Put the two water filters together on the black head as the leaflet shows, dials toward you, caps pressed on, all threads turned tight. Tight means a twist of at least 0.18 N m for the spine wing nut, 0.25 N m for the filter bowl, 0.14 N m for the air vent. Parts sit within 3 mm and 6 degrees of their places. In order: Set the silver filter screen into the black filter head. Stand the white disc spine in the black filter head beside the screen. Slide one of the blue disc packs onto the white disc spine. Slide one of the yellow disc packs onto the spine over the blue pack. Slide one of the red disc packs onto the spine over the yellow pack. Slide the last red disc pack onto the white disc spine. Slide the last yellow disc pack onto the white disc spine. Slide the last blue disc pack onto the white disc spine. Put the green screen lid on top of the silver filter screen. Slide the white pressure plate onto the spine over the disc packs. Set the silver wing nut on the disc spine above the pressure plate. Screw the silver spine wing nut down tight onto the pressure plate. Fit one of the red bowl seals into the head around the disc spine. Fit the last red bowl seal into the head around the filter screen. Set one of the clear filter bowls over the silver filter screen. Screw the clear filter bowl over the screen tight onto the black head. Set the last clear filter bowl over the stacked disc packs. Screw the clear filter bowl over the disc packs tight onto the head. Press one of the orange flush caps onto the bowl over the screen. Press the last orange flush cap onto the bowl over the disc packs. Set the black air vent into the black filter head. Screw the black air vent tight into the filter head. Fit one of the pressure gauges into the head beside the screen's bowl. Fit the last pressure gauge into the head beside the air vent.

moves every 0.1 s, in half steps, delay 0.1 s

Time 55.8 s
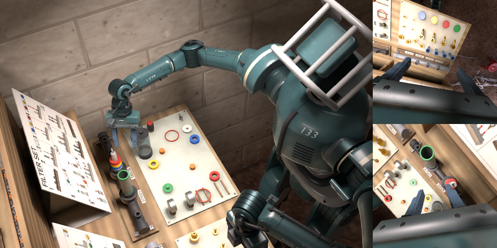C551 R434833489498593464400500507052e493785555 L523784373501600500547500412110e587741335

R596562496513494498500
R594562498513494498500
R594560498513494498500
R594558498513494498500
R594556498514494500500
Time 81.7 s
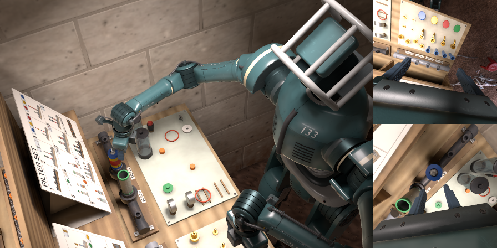C551 R430840487486599501513501599038e488796540 L523784373501600500547500412110e587741335

R589550472498472487500
R591552471500470486500
R591550474501470487500
R589552475499472488500
R583558476501474490500
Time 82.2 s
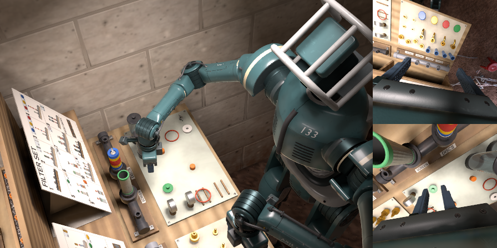C551 R454853480496600499487501599030e494801545 L523784373501600500547500412110e587741335

R557574484502482492500
R529584490501490494500
R512576497
R504554499
R500528500
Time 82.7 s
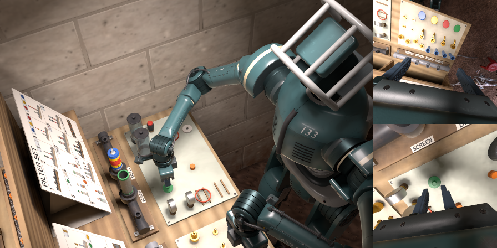C551 R464871477501600499476501597030e499808544 L523784373501600500547500412110e587741335

hold
hold
hold
R498518501
R497536499
R500542500
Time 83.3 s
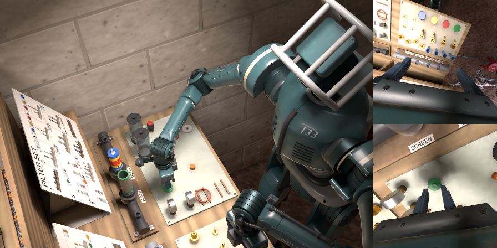C551 R464875477501600499476501597030e500809543 L523784373500600500547500412110e587741335

R500532500
R500518500
hold
hold
R500500500500500500482
